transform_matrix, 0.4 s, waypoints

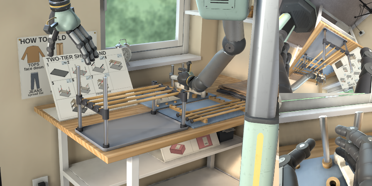R 349 -680 103, 67 -74 0, -74 -67 0, 35, tips 0 -28 145, 23 26 147, 0 25 147, -23 26 147. L 459 362 405, -4 -26 -96, 99 -14 0, 126, tips 0 76 145, 23 -74 147, 0 -74 147, -23 -74 147. Base. Camera -114 1518 666, 28 -92 -29, -96 -29 1
right matrix: -0.005 -0.743 0.670 0.349 0.002 -0.670 -0.743 -0.680 1.000 -0.002 0.005 0.103; gripper: 0.035; thumb: 0.000 -0.028 0.145; index: 0.023 0.026 0.147; middle: 0.000 0.025 0.147; ring: -0.023 0.026 0.147
left matrix: 0.139 0.990 -0.040 0.459 0.955 -0.144 -0.260 0.362 -0.263 -0.002 -0.965 0.405; gripper: 0.126; thumb: 0.000 0.076 0.145; index: 0.023 -0.074 0.147; middle: 0.000 -0.074 0.147; ring: -0.023 -0.074 0.147
base: 0.000 0.000 0.000

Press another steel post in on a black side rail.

right matrix: -0.002 -0.743 0.670 0.369 0.000 -0.670 -0.743 -0.702 1.000 -0.002 0.002 0.104; gripper: 0.019; thumb: 0.000 -0.020 0.145; index: 0.023 0.017 0.147; middle: 0.000 0.015 0.147; ring: -0.023 0.017 0.147
left matrix: 0.139 0.990 -0.040 0.461 0.955 -0.144 -0.259 0.361 -0.262 -0.003 -0.965 0.404
